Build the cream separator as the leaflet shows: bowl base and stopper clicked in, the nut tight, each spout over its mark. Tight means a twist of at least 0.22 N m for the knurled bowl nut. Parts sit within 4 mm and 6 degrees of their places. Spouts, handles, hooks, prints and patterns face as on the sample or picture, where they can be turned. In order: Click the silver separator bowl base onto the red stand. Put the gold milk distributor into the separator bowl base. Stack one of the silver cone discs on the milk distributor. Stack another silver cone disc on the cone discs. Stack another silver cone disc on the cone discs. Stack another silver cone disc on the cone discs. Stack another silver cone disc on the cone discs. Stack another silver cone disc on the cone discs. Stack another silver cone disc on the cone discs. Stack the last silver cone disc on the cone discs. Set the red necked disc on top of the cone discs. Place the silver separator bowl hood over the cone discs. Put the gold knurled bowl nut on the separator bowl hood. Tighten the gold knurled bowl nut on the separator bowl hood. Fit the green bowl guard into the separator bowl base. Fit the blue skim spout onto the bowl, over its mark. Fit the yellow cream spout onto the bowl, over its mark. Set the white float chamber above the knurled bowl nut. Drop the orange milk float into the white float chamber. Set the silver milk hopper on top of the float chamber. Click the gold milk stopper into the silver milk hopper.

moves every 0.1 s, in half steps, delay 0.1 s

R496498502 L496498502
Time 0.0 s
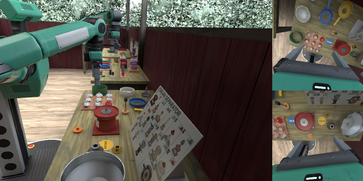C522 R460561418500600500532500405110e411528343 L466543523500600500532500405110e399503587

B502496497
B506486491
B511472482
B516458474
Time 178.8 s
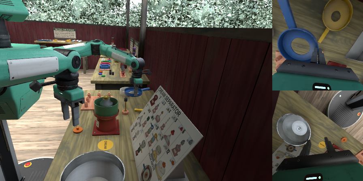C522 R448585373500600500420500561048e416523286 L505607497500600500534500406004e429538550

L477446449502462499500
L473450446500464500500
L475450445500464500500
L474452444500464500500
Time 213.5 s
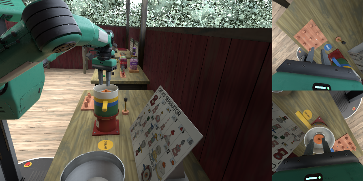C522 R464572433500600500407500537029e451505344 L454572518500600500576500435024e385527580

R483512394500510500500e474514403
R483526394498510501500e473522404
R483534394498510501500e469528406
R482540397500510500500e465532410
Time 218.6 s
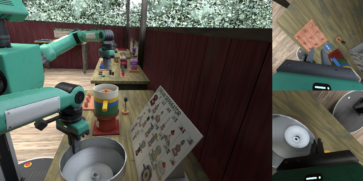C522 R452604363500600501411500546002e413540279 L454572518500600500576500435024e385527580

R499422512498460501500
R498426514497460499500
R498428519499460498500
R499428521501460497500
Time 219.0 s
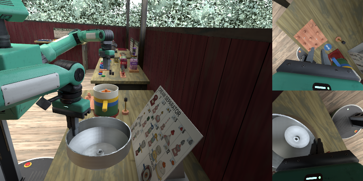C522 R452588366500600500402500519002e415533281 L454572518500600500576500435024e386527580

R499430525499462498500
R497432530499462498500
R498434537499460498500e524454531
R500438540499462498500
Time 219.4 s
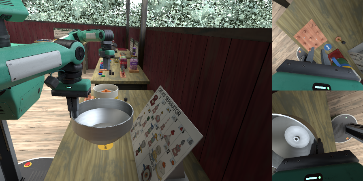C522 R452573372500600500401500486002e419526286 L454572518500600500576500435024e386527580

R498442546499462498500
R498448550502462499500
R499454556502462499500
R499460561501460497500
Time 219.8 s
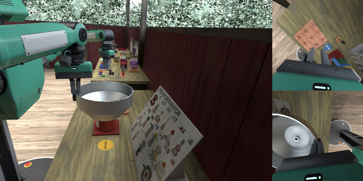C522 R452563381500600500407500463002e426517294 L454572518500600500576500435024e386527580

R499468565499460498500e538462555
R498474568499460498500e538464559
R499480570502462499500e540472558
R500486572502462499500e541478560
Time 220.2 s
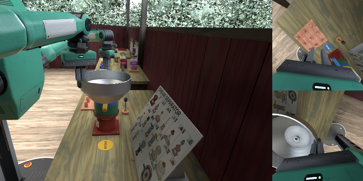C522 R452557395500600499422500437002e434510307 L454572518500600500576500435024e385527580

R499492574502462499500e542482566
R498498586501464497500e545482578
R500502594501468497500e547484586
R499506583501478497500e540490576
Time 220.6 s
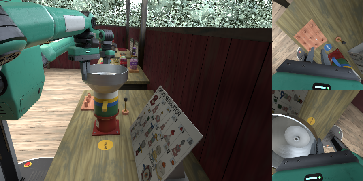C522 R452557415501600499444500417002e443506323 L454572518500600500576500435024e385527580

R499508561502488499500e528496556
R499510534
R498508514
R497504504
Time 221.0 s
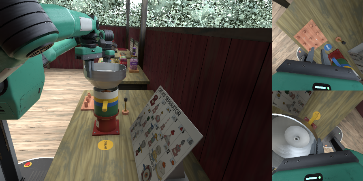C522 R452559424500600499449500414002e447505331 L454572518500600500576500435024e385527580

hold
hold
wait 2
R498496496
hold
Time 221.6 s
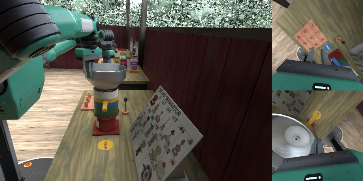C522 R452559424500600500449500414002e447505331 L454572518500600500576500435024e385527580

R498496496
hold
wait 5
R499504498504500498500
R499510498
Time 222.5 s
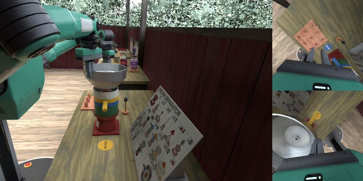C522 R452560424501600500449501414002e447506331 L454572518500600500576500435024e385527580

R499514498
R499514498
R497514499
R497510499
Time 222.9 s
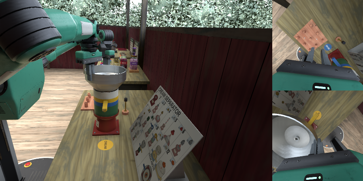C522 R452563424501600500449501414002e448507331 L454572518500600500576500435024e385527580

R497504499
hold
hold
R499498498500500500525
hold
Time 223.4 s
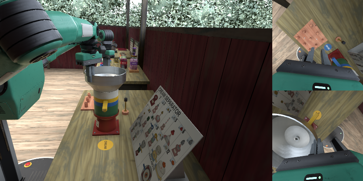C522 R452564424501600500449501414002e448508331 L454572518500600500576500435024e385527580

hold
hold
hold
hold
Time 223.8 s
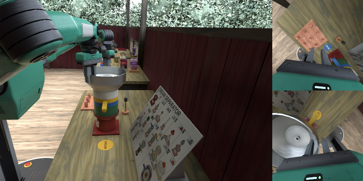C522 R452564424501600500449501414027e448508331 L454572518500600500576500435024e385527580

R496488497 L509506496500498500515
R496472497 L522516491
R499456498e489480501 L545530482500490500500
R499448494 L563542473500480500500
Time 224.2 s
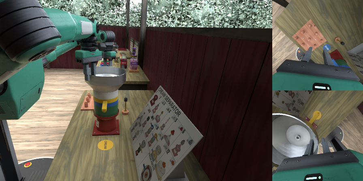C522 R452559424501600500449501414027e447505331 L459575517500600500578500437039e390527578

R500452478 L574548461500472500500
R501462457 L574550452500466500500
R502470428 L574548441501462497500
R502478405e465520419 L568546435501462497500e581498442
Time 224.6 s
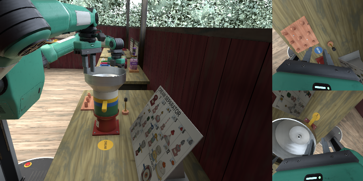C522 R453551416501600500449501414027e443505323 L475586508499600500590500457039e406527570

R501484394e457526412 L561546430501462497500e576498438
R502488392e456534415 L556548428501464497500e574506437
R503492394e455540418 L546556430499466498500e566516440
R506494394498500501500e453542423 L536560438500472500500
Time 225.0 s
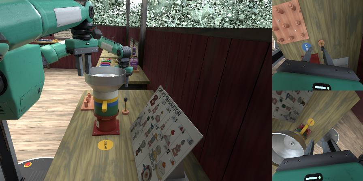C522 R454548394501600501449501414027e433511305 L487596493500600500598500481039e420528557

R503498398e451542428 L520552459500482500500
R502500405 L507538479499492498500
R501502426 L499524494
R500506451498500501500 L497516499
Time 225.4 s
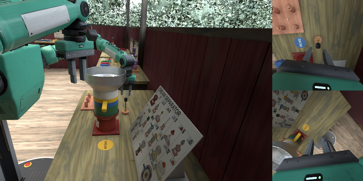C522 R455548374501600501449501414027e423520291 L489605487500600500599500490039e426531553

R500506473
R500506487
R497502495
hold
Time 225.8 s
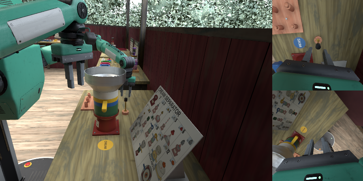C522 R456550370500600500449500414027e421523289 L490606487500600500599500489039e426532553

hold
L498498501500498500500
hold
hold
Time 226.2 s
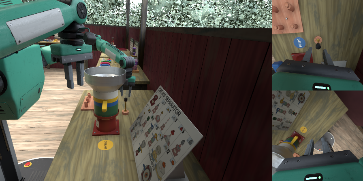C522 R456550370500600500449500414027e421523289 L490606487500600500600500490039e426532552

hold
hold
R497498504 L497498504
L496500504
R497498504
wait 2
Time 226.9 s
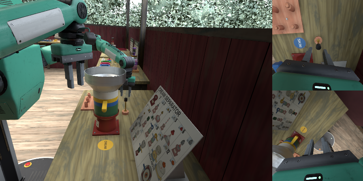C522 R456550371500600500449500414027e421523289 L489606487500600500600500490039e426532553

hold
L502510504
L503524505
L502546504
L498560501
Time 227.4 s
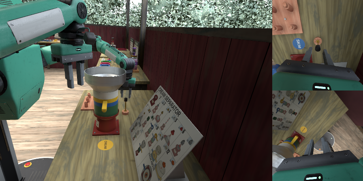C522 R456550371500600500449500414027e421523289 L490612488500600500600500490039e427535553

L498568501e514534493
L498568501e513530491
L498560501
L497548499
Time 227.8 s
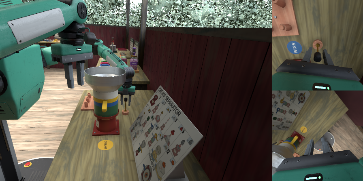C522 R456550371500600500449500414027e421523289 L490626488500600500600500490039e429541552

L498532501
L498518501
L498506501
hold
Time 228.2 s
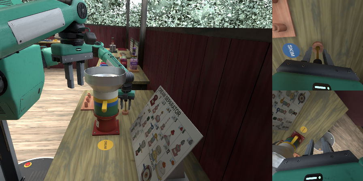C522 R456550371500600500449500414027e421523289 L490631488500600500600500490039e430544551

hold
L498498501500500500461
hold
hold
hold
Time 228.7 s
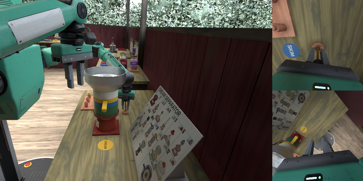C522 R456550371500600500449500414027e421523289 L490631488500600500600500490019e430544551

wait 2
L498484501
L498466501
L498438501
L497412499e488456504
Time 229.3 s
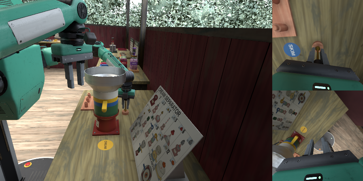C522 R456550371500600500449500414027e421523289 L490624488500600500600500490019e429541552

L499394498500502500500e488448499
L498390496e489450496
L499388494500504500500e487454497
L498384492500504500500e491452491
